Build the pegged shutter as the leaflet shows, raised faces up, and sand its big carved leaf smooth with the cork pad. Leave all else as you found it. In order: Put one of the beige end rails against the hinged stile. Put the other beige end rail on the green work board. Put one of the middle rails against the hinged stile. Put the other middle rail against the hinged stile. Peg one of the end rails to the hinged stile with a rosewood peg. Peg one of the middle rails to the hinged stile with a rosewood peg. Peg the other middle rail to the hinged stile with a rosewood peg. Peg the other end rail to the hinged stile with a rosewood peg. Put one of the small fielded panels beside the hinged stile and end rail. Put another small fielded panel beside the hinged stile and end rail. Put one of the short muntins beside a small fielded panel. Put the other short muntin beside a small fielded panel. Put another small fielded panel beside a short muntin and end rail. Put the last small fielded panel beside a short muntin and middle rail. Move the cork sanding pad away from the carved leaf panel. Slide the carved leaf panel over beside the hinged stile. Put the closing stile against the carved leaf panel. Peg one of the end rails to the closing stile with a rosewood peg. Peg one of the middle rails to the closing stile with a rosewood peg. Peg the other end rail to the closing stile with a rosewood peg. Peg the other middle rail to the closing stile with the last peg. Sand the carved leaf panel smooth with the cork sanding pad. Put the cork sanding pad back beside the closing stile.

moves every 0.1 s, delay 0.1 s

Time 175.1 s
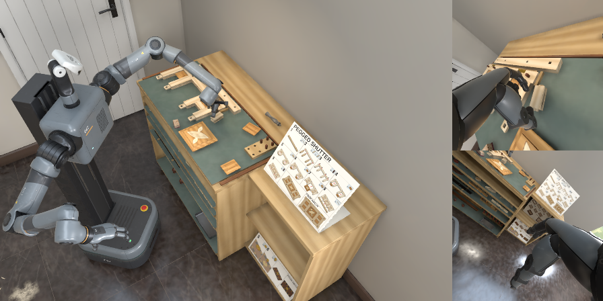C549 R387820413500600500585500553096t517487622i529606623m506607625r482607621e297813429 L484841612501600497496498400021t517479608i526428609m506456575r487460566e415752631

L501501505501481500500
L501501505501481501500
L501502506500481501500
L501501505500481501500
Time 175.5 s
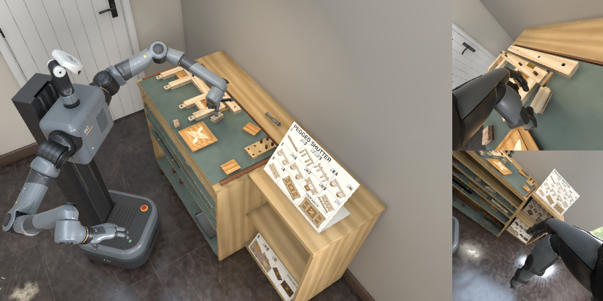C549 R387820413500600500585500553096t517487622i529606623m506607625r482607621e297813429 L485841614501600498525498403021t517479608i526428609m506456575r487460566e419755627

L501501505500482501500
L501501505500482500500
L501502505501481500500
L501502506501481501500
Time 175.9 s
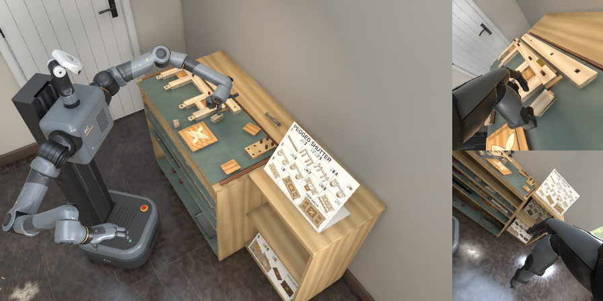C549 R387820413500600500585500553096t517487622i529606623m506607625r482607621e297813429 L485842617501600499551499414021t517479608i526428609m506456575r487460566e422759624

L501503505500482501500
L501508504500485500500
L501513503500488500500
L500510502500493500500
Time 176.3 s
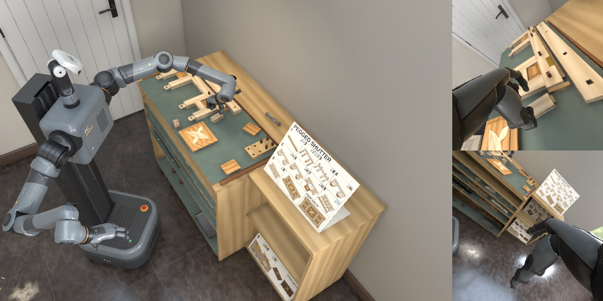C549 R387820413500600500585500553096t517487622i529606623m506607625r482607621e297813429 L486844619500600500571500429021t517479608i526428609m506456575r487460566e424764621

L500504501
hold
hold
hold
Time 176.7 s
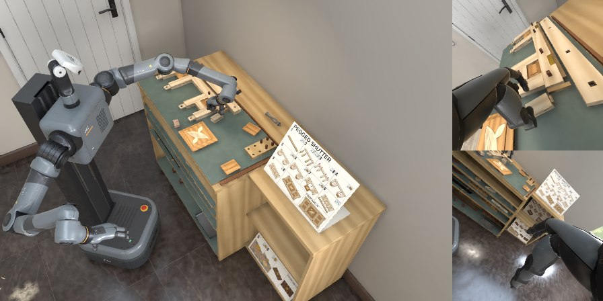C549 R387820413500600500585500553096t517487622i529606623m506607625r482607621e297813429 L486846619500600499574500432021t517479608i526428609m506456575r487460566e425767620

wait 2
L500507499501497500500
L500514498501494500500
L501518498500495500500
L501518500
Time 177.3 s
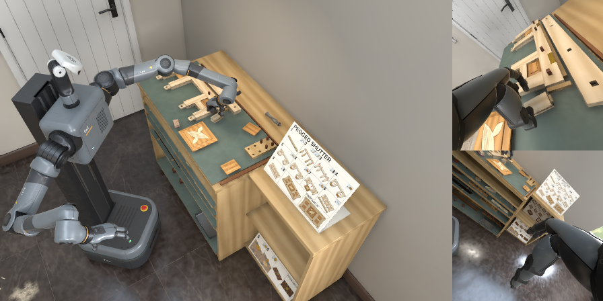C549 R387820413500600500585500553096t517487622i529606623m506607625r482607621e297813429 L486849618500600500576500435021t517479608i526428609m506456575r487460566e426770619

L500514500
L499510501500500500500
L500505500
hold
